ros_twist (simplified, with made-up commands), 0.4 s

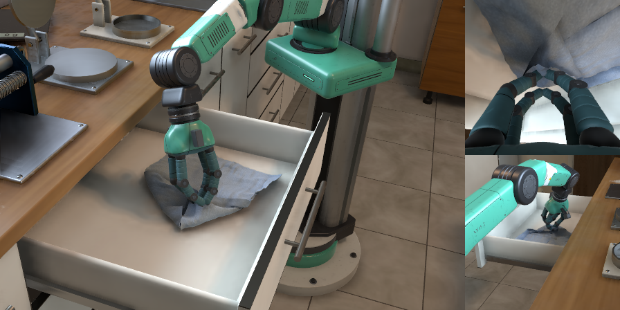R 688 381 780, 4 43 -90, -100 8 0, 0, tips 19 -6 148, 18 9 148, -18 6 148, -18 -6 148. Camera 1143 1090 1433, -50 -67 -55, -82 57 5

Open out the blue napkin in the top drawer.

twist: {linear: {x: 0.000, y: 0.001, z: 0.002}, angular: {x: 0.00, y: 0.00, z: 0.00}}
gripper: {position: 0.000}
thumb: {thumb_x: 0.000, thumb_y: 0.000, thumb_z: 0.000}
index: {index_x: 0.000, index_y: 0.000, index_z: 0.000}
middle: {middle_x: 0.000, middle_y: 0.000, middle_z: 0.000}
ring: {ring_x: 0.000, ring_y: 0.000, ring_z: 0.000}
